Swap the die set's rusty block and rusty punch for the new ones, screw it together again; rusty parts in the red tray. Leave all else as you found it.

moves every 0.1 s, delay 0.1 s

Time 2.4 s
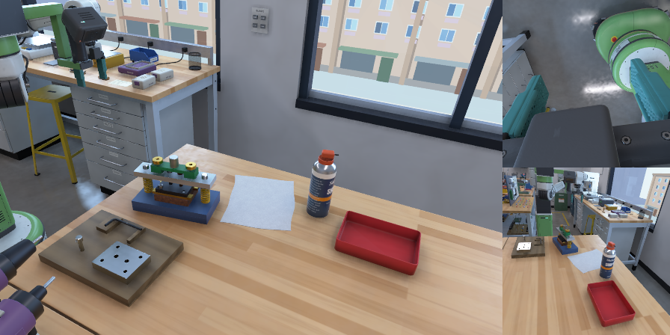C532 R361610564500600500462500408094e283572580

hold
R500498500
R500494500e500494500
R500488500e500487500
R500482500e500481500
R500477500e500478500
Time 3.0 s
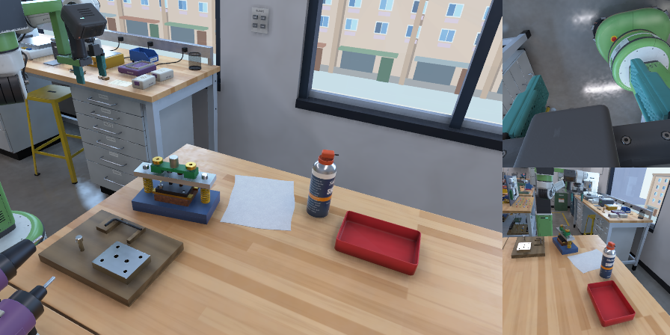C532 R361606564500600500462500408094e283570580

R500472500e501476500
R500473500e501476500
R500477500e500477500
R500477500e500477500
R500477499e500478500
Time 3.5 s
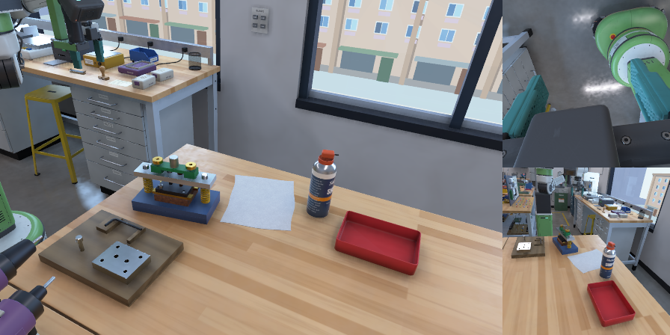C532 R361593564500600500462500408094e283558580

R500479499e500479500
R500480500e500479500
R500479500e500479500
R500480500e500480500
R500480500e500481500
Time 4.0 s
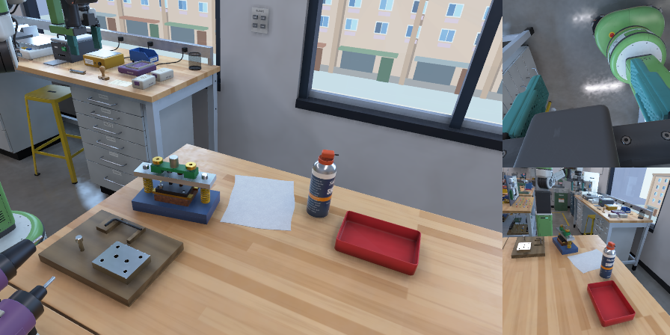C532 R361582564500600500462500408094e283546580

R499480500e500481500
R499479500e500480500
R500479500e500479500
R500480500e500480500
R500481500e500480500
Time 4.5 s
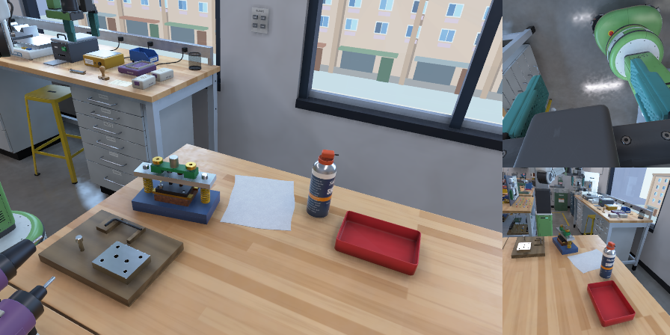C532 R361571564500600500462500408094e283536580

R500484500e499482500
R500490500e499487500
hold
hold
hold
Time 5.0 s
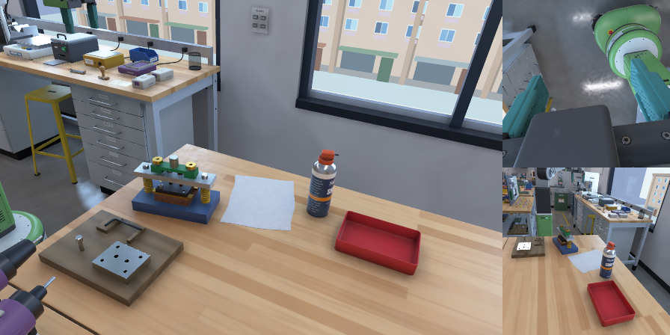C532 R361566564500600500461500408094e283528580

hold
hold
R507513497
R516529495
R524545492e523519516
R528554490e529521517
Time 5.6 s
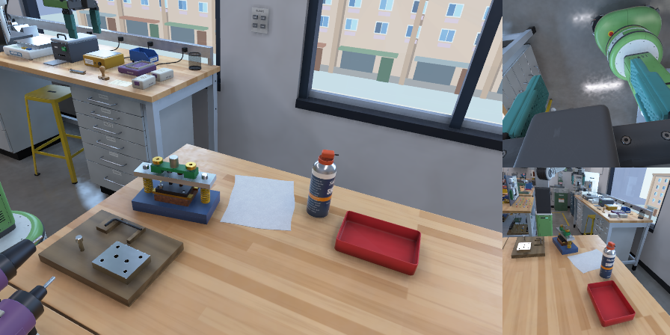C532 R363569564500600500462500408094e286531582

R531559489e535525517
R532559489
R532558487500500499500
R532556483500500498500
R534550474499500497500
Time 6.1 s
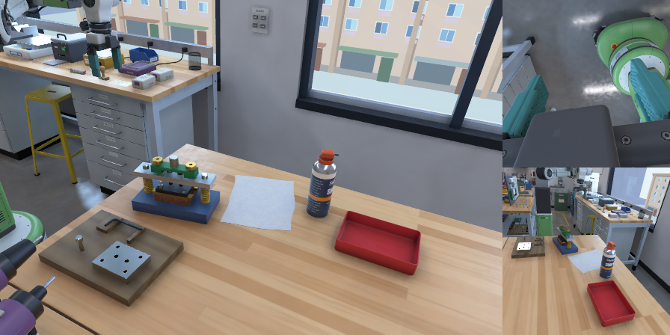C532 R380602557500600500462500408094e305545590

R535541463498501495500e544529505
R534526451497501492500
R531511442497501490500
R525495437496502490500
R521483435495502489500
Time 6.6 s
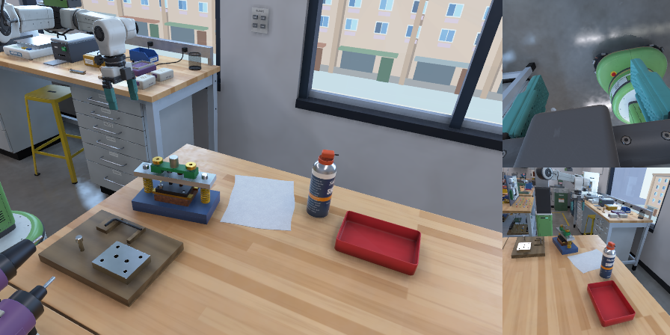C532 R397620536510599496460501408094e328561592

R518476436495502489500e551500493
R516474437495502489500
R515473438495502489500
R514473440495501490500
R512478452496501492500
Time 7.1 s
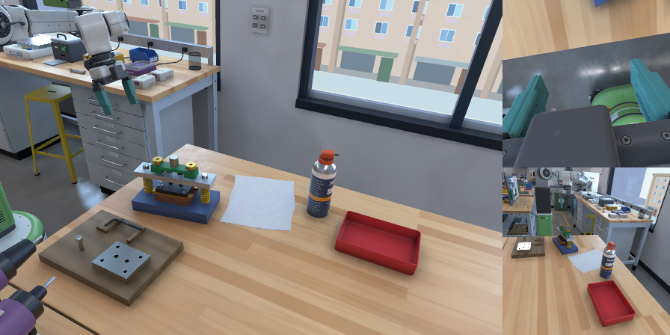C532 R406609502529595487457501410094e357561585

R508485466497501494500e535501482
R504492483e517507490
Re505505496
hold
hold
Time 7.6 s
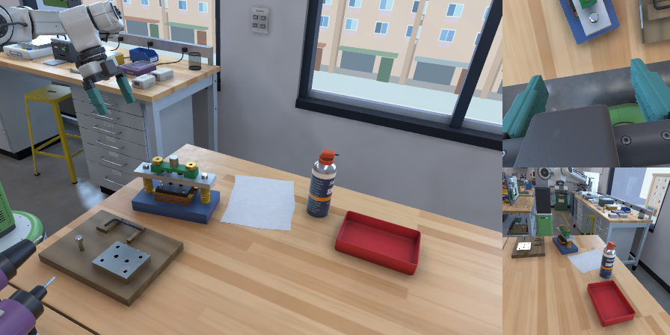C532 R410602487537591483456500410094e373562577

R500500500
Re500505500
Re500515498
hold
Re500509499
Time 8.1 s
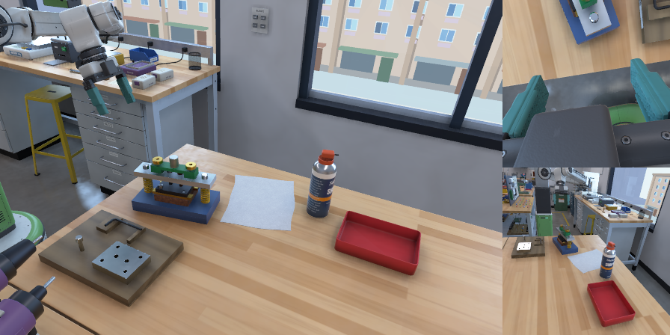C532 R410602487536591482456500410094e373564577

hold
hold
hold
B503501500
B510504500
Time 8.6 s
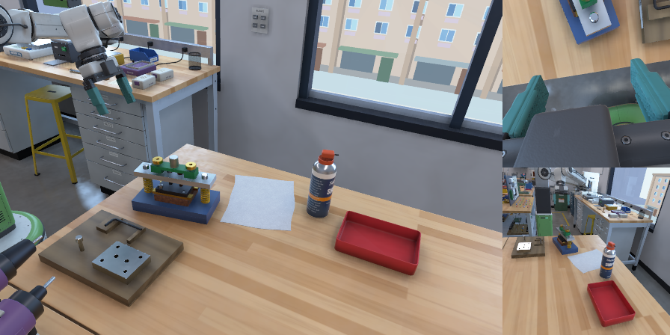C532 R410602487537591482456500410094e373567576

B519507500
B526510500
B530512500
B530512500
B527511500
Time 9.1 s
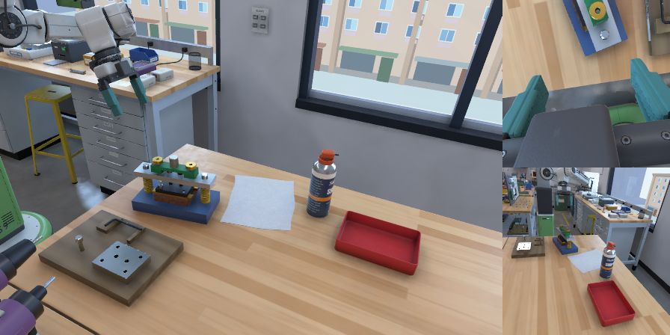C532 R421602487537591482456500410094e385567576

B522508500
B514505500
hold
hold
hold
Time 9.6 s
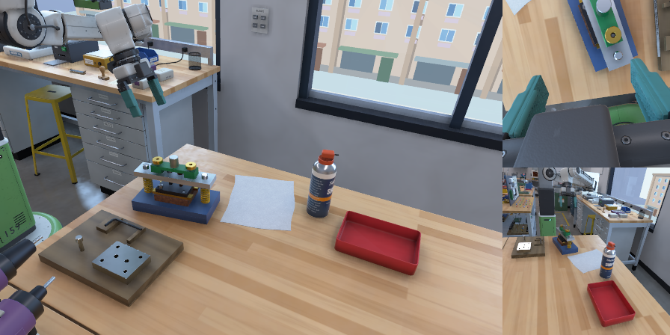C532 R432602486536591482456500410094e395567576

hold
hold
hold
R500503496501512502460
R501507492502526503460
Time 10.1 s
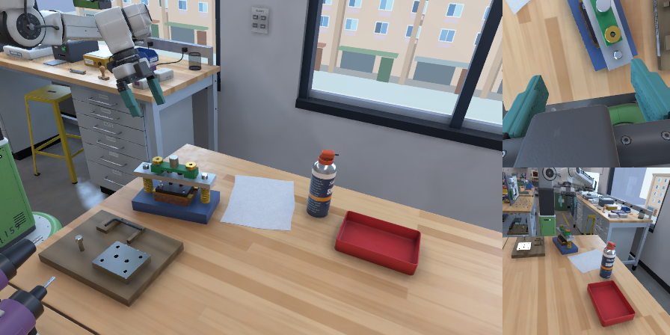C532 R432602486536592482455500411094e395567576

R501511489504540504460
R501514488505549505500
R502515487507554505460
R502516487508555503462e525496485
R502516488508555501500e529494480
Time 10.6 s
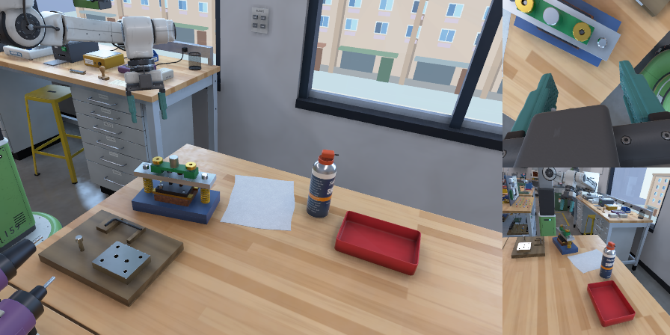C532 R432609480509596473404500471066e398569573

R503516490508555500500e529494479
R504517490508555498500e529494477
R505517490507556496500e528493475
R506517491507556494500e526493474
R506517491506555493500e522493477
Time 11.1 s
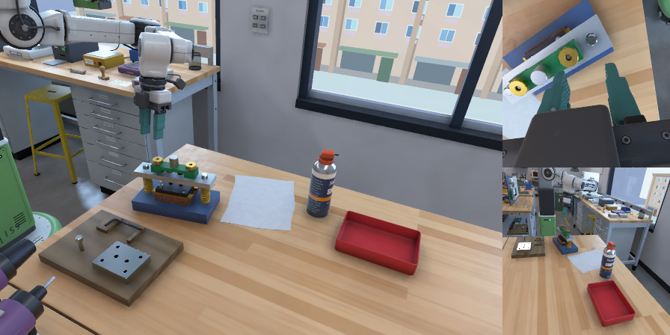C532 R434618475491599489424500565042e413566561

R507518490504554493500e518495479
R507517490502551493500e514495482
R506513492501541494500
R504509495501528495500
R502504497500514497500
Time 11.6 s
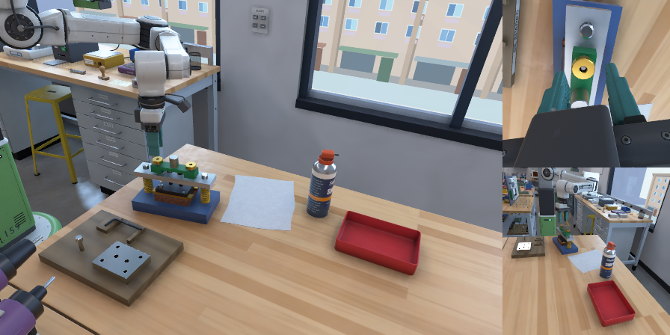C532 R438626470499600500499500600042e422563551

R500501499500505499500
R500500500
hold
hold
R500504500500512500500
R500509500499527500500
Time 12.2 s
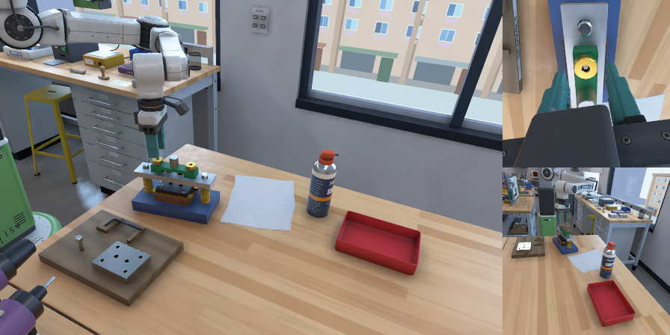C532 R438627470500600500509500600042e422563550

R500513499499541500500
R500515499500547500500e502498498
R499513499500541500500
R500509500500529500478
R500504500500516500500
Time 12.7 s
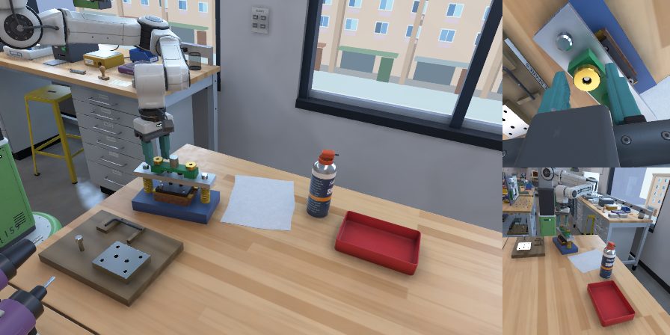C532 R438634469500600500570500571042e423563549

hold
hold
hold
hold
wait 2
R500500500500475500504
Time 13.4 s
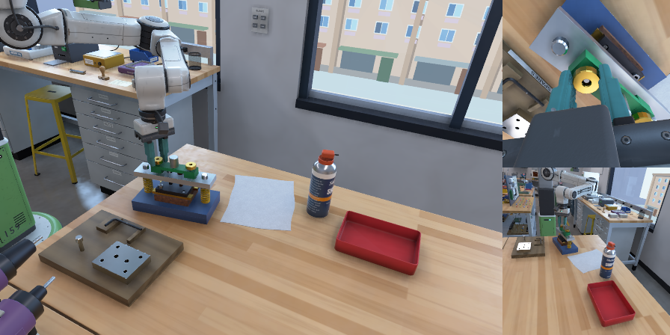C532 R438635469500600500577500564029e423563549

R500500500500450500500
R499500500500438500500e496512503
R499500500500438500500
R499500500500438500500
R499500500500438500500
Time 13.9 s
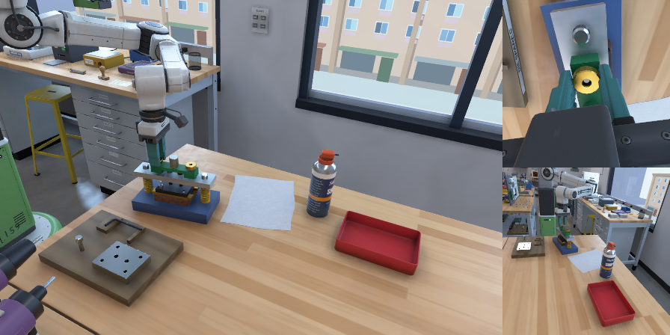C532 R438635469500600500508500600029e421568550

R499500500500438501500e496515500
R499500500500438501500
R500500500500437501500
R500500499500437501500
R500500499500438500500e495517497
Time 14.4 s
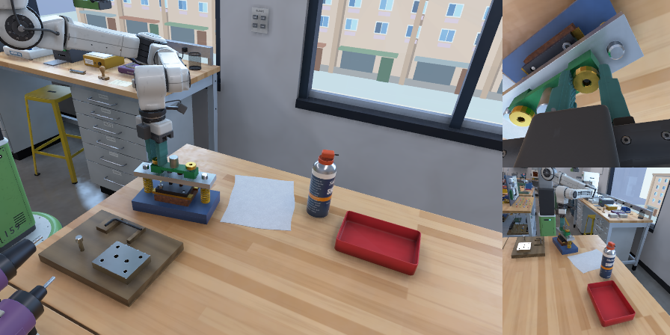C532 R438634470500600500414500551029e419577550

R500500499500438500500
R500500500500438501500
R500500500500438501500e493521495
R500500499500438501500
R500500499500437500500
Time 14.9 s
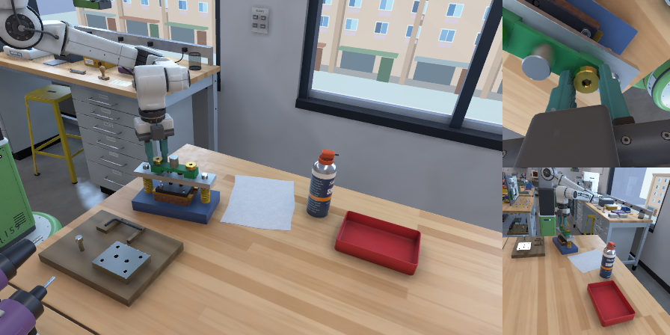C532 R438634470500600500417500445029e415587548

R500500499500437500500e492522493
R500500500500438500500
R501500500500438500500
R501500500500438500500e490523489
R500500500500438500500
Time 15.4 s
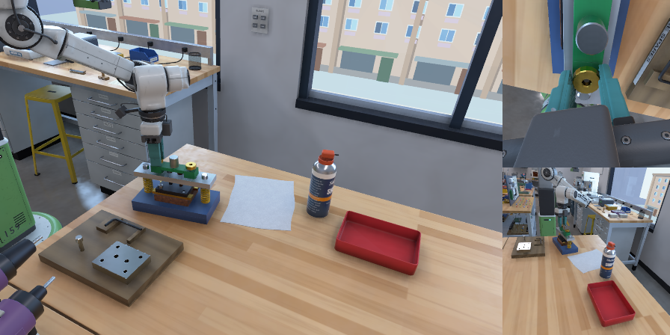C532 R438634469500600500514500401029e411599544

R500500500500438500500e492519489
R500500500500438501500e496511494
R500500500500442501510e499503498
R500500500500462500507
hold
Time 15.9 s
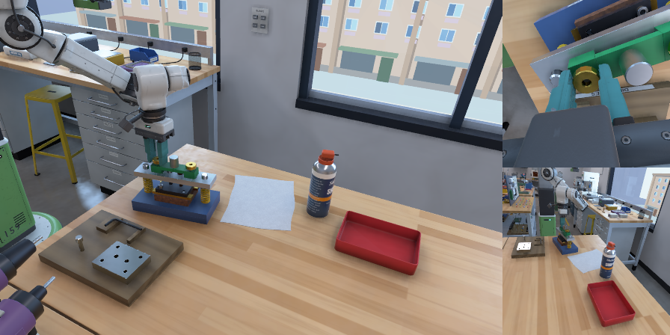C532 R438634469500600500594500467029e407606540

hold
R500499500500504501500e504492504
R500499499500523500500e516466517
R500500500500544500500e520455522
R499500501500557500500
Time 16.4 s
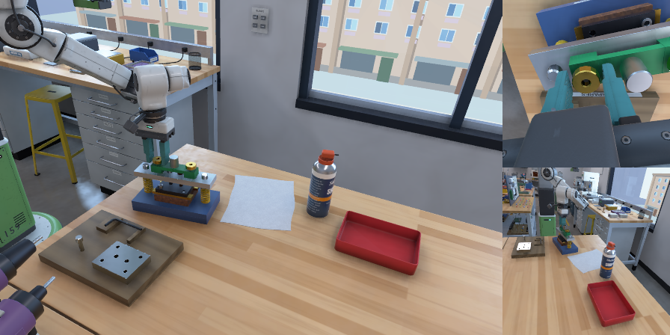C532 R438634469500600500594500467036e410601543

R499499500500560500500e509474510
R500499500499561500500
R500500501499561500500e507477507
R500500500500561500500
R500499500500560500500
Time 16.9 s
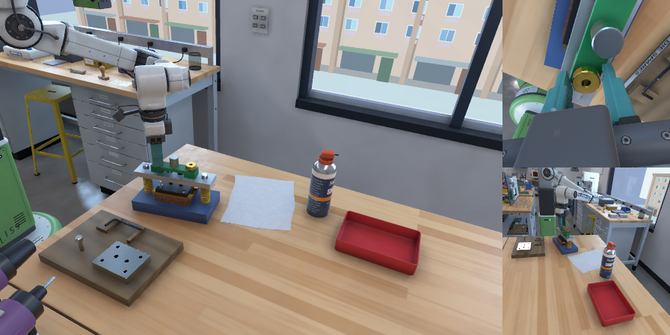C532 R438634469500600500517500402036e416586548

R500499500500560500500e506481503
R499500500500561500500
R500500500499561500500e506481502
R500500500499561500500
R500499500500560499500
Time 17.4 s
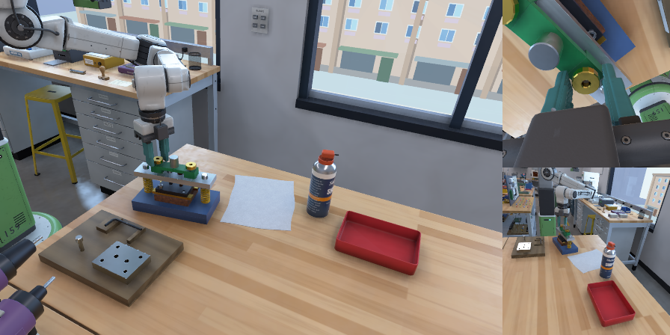C532 R438634469500600500421500439036e419576550

R499499499500559499500
R500500500500559500500
R500500500500560500500
R500499500499560500500
R499499500500561500500
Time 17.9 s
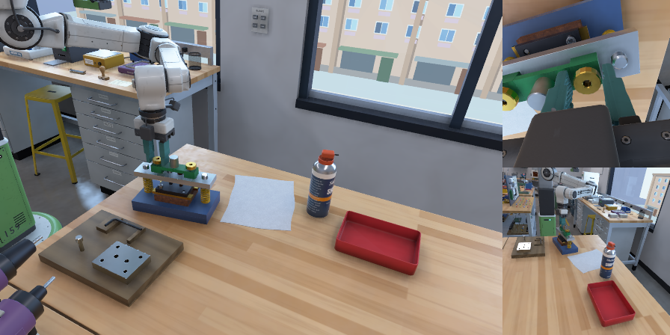C532 R438634469500600500409500541036e421569550

R500500501500561500500
R500500500500561500500e503487500
R500500500499560500500
R500499500499559500487
R500499500499558500500
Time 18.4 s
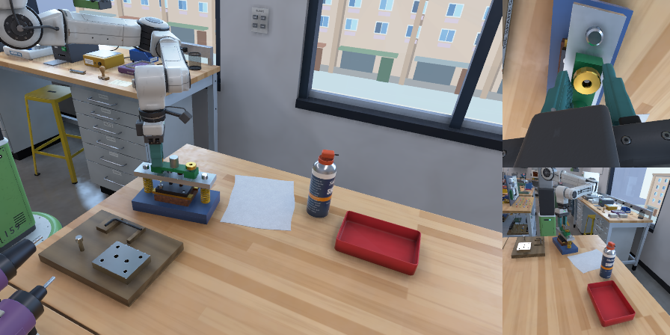C532 R438634469500600500495500600036e422563549

R499500500500557499500e500501499
R499500500500543499500
R499500500500521500500
hold
R499500500500501500494
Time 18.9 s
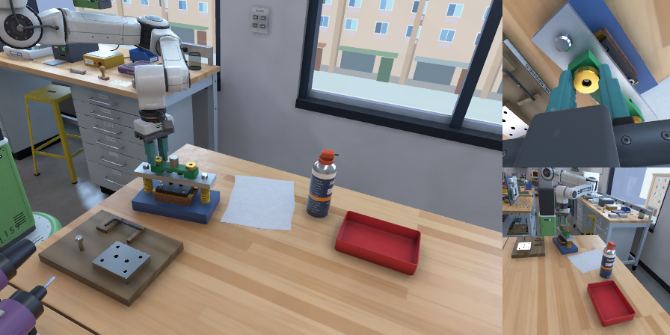C532 R438634469500600500568500573028e423563549

hold
hold
hold
R499500500500475500500
R499500500500450501500
R499500500500438501500
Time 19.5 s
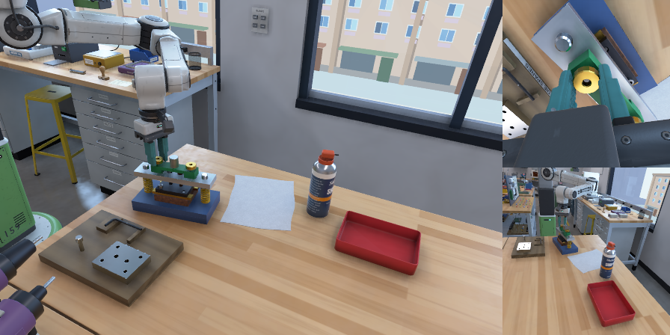C532 R438634469500600500567500575028e422563550

R499500500500437501500
R499500500500437501500
R499500500500437501500e497514498
R499500499500437501500
R499500499500437501500
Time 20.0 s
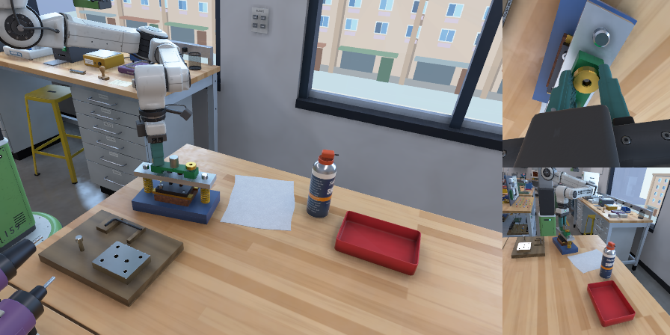C532 R438634470500600500455500589028e420571550

R499500499500437501500
R500500500500437501500e495516498
R500500500501438501500
R500500500501438501500
R500500499500438501500
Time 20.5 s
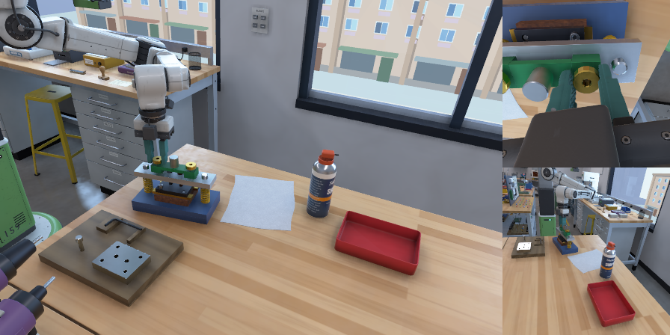C532 R438634470500600500400500497028e418580550

R500500499500438500500
R500500499500438500500e493520495
R500500500500437501500
R500500500499437501500
R500500500500438500500e491524492
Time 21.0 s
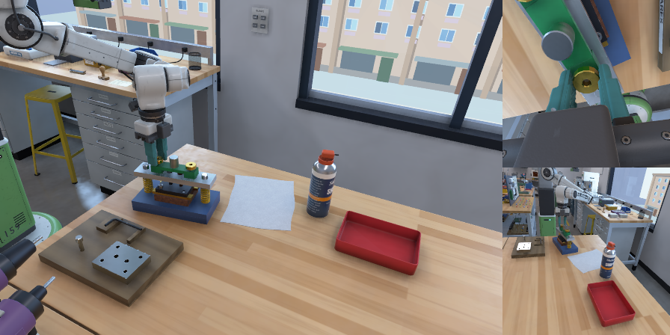C532 R438634469500600500459500409028e414591547

R500500499500438500500
R500500500500438500500e490523489
R500500500500438500500
R500500500500438500500e491519489
R500500500500437500500e496510494
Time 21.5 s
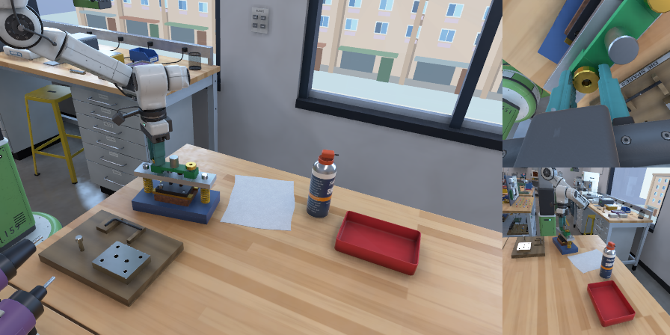C532 R438634469500600500564500423028e409603541

R500500500500442501510e499503498
R500500500500463501507
R500500500500485500500e500500500
hold
R500499500500504500500e504493504
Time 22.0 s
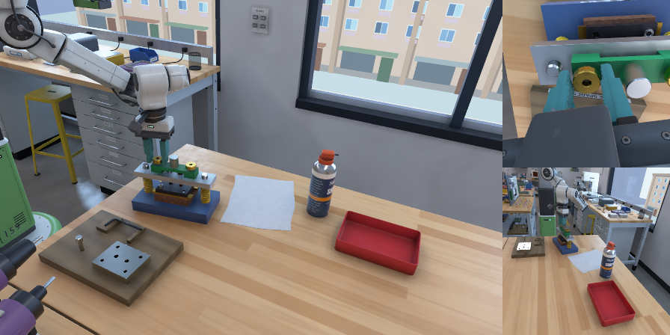C532 R438634469500600500599500490033e407606540

R500499499500524500500e514468517
R499500500500546500500e519456521
R499500501500558500500
R499500500500561500500e510474509
R500499500499562500500
